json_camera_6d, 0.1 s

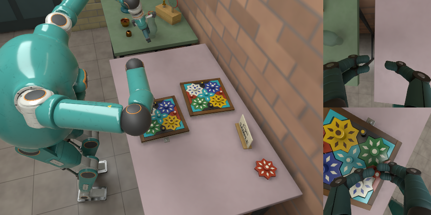R -73 45 1071, 13 85 51, -70 44 -56, 6, tips 0 -14 130, 12 7 129, -12 12 131. L -71 -374 1311, 27 45 85, 24 82 -51, 30, tips 0 24 129, 12 -23 131, -12 -23 130. Camera 1742, 1 -63 -77
{"right": {"position": [-0.073, 0.045, 1.071], "rotation": [0.701, 0.291, -0.652, -0.702, 0.442, -0.558], "gripper": 0.006, "thumb": [0.000, -0.014, 0.130], "index": [0.012, 0.007, 0.129], "middle": [-0.012, 0.012, 0.131]}, "left": {"position": [-0.071, -0.374, 1.311], "rotation": [0.933, -0.341, -0.114, 0.238, 0.824, -0.513], "gripper": 0.030, "thumb": [0.000, 0.024, 0.129], "index": [0.012, -0.023, 0.131], "middle": [-0.012, -0.023, 0.130]}}

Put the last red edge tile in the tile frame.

{"right": {"position": [-0.077, 0.048, 1.076], "rotation": [0.694, 0.299, -0.654, -0.710, 0.436, -0.554], "gripper": 0.000, "thumb": [0.000, -0.010, 0.128], "index": [0.012, 0.007, 0.129], "middle": [-0.012, 0.006, 0.129]}, "left": {"position": [-0.071, -0.374, 1.311], "rotation": [0.934, -0.340, -0.113, 0.238, 0.824, -0.513], "gripper": 0.030, "thumb": [0.000, 0.024, 0.129], "index": [0.012, -0.022, 0.130], "middle": [-0.012, -0.023, 0.130]}}
